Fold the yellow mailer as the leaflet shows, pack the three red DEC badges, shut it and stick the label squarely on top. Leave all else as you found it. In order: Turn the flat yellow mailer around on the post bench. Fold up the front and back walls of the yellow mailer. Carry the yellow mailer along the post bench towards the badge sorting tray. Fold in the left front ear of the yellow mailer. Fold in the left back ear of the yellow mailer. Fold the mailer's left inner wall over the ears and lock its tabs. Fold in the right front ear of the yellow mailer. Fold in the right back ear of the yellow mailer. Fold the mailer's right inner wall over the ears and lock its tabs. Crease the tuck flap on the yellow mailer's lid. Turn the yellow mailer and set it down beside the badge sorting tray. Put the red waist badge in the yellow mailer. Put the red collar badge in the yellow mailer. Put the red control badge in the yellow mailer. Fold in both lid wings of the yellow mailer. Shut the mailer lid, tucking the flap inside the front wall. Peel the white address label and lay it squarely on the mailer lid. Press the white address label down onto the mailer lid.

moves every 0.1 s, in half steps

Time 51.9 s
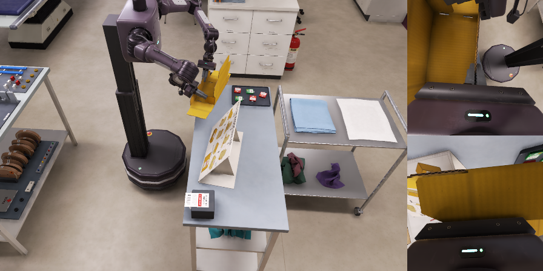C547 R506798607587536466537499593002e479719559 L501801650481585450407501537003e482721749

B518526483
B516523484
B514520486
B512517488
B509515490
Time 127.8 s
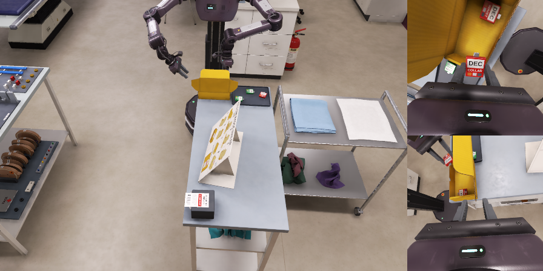C547 R475787648565576506495512401035e418726717 L534811676497598479478520596043e608721698

L431516485493536496500e435504475
L429516483493536496500e432504478
L438512486494532497500e445504485
L469508495497518500500e470500493
Le491500497
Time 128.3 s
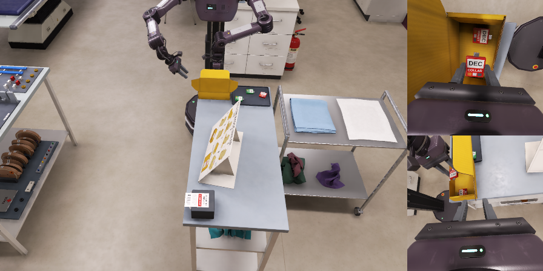C547 R474787648565576506495512401035e418726717 L520815673494597476504524597043e594722693

hold
L503498503500500500500
hold
hold
L503542500503500500500
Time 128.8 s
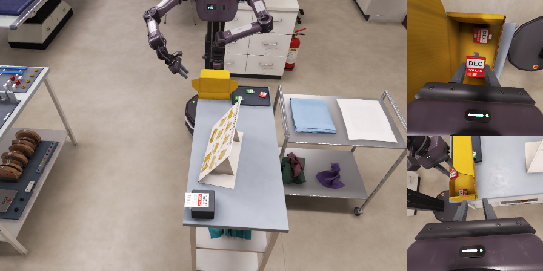C547 R475787648565576506495512401035e418727717 L520815673494597476504524597043e594722693

L507584496508498500500
R503498503 L507586496514498500500
L504568496520500500500
L501550499518500501500
L503534500514500500500
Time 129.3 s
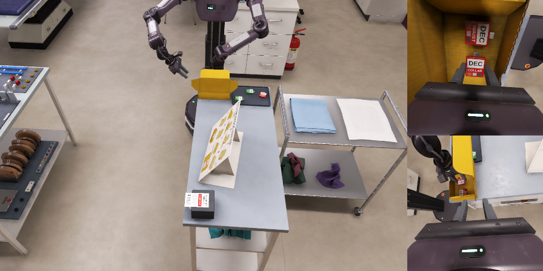C547 R475787648565576506495512401035e418727717 L520835671494599490503510599043e588732695

L501518501
hold
hold
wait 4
L503498503
hold
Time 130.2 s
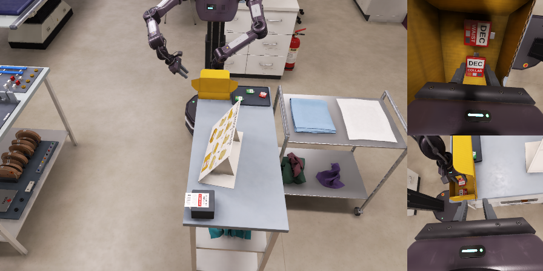C547 R475787648565576506495512401035e418727717 L520837671495600493504507600043e587733696

hold
hold
L501498501500500500510
hold
hold
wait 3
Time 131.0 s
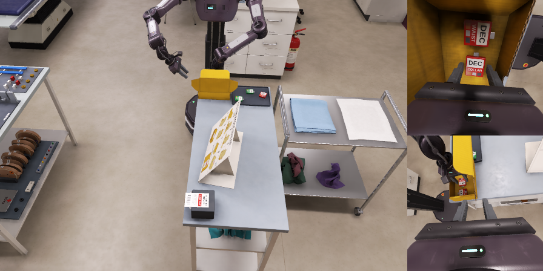C547 R475787648565576506495512401035e418727717 L520837671495600493504507600053e587733696

L503480503493500501500
L503442506479500502500
L504414507475498500500e531458491
L507406510483498500500e524452490
L521422513492494500500
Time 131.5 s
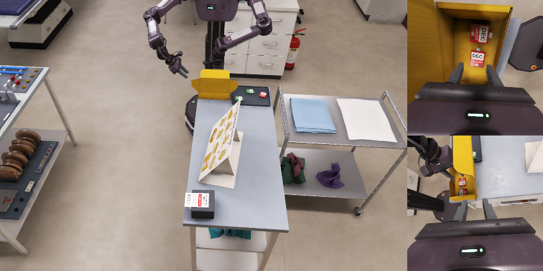C547 R475787648565576506495512401035e417726717 L521821672494597478503522598053e594725694

L545450514499484501500
L571474517503474503500
L589490518506468503500
L596500519507466504500
L593502516507466504500e575494538
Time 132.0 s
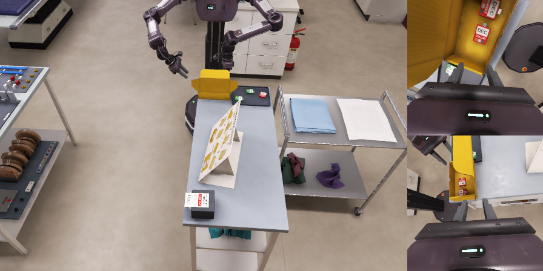C547 R475787648565576506495512401035e418726717 L538814675497598479481520596053e612722700

L589502509507466504500e567488538
L585504500507466504500e560490539
L582504488507466504500e550492538
L580504478506466503500e543492534
L579504474506466503500e533494530
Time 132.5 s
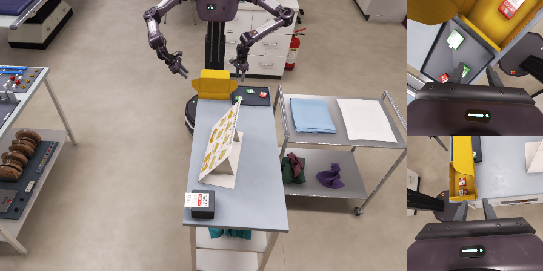C547 R475787648565576506495512401035e418727717 L564815674499599485447512584053e629719711

L579504471507466504500e527494527
L579504471507466504500e523492523
L579504471506466503500
L578504470506466503500
L578504470507466504500
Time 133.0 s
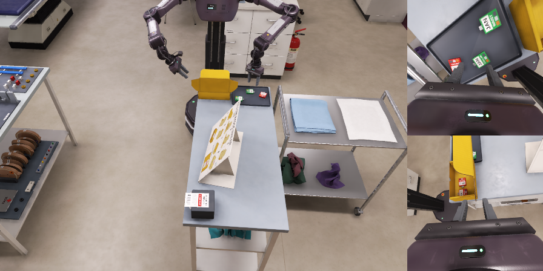C547 R475787648565576506495512401035e418727717 L586817665499600491422505563053e636717718

L576504471506466506500
L576504471504466504500
L558502478504474501500
L525498491503488500500
L504498501
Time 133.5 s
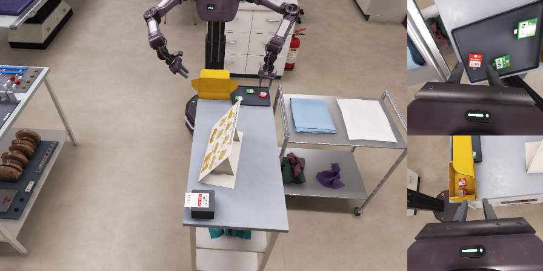C547 R475787648565576506495512401035e418726717 L602818658498600496409500541053e637717720

hold
hold
hold
hold
L497500503
hold
